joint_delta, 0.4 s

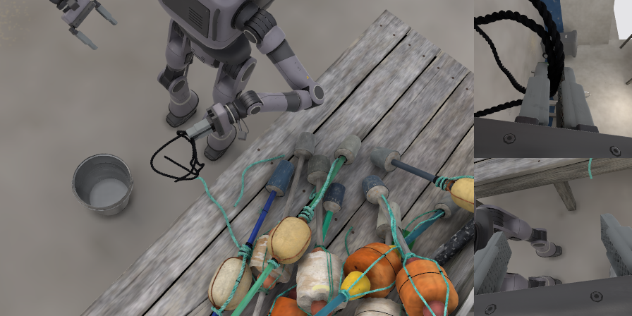R joints 78 36 -50 91 -59 90 -32, 426 -90 1180, -24 74 -63, 97 15 -19, 94. L joints -12 57 25 132 -120 40 83, 467 343 1131, 93 -32 -20, 9 -33 94, 14. Torso joints 420. Camera 950 760 2450, -36 -18 -91, -66 74 11

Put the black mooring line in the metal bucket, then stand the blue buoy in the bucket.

L708438175458332476481493
